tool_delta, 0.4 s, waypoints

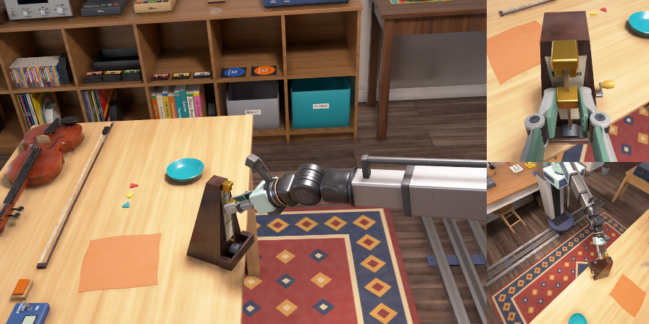R -88 845 1108, -76 50 42, 48 0 88, 21. Camera 1011, -4 55 84, 100 8 0

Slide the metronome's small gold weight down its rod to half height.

R484500509500500500492
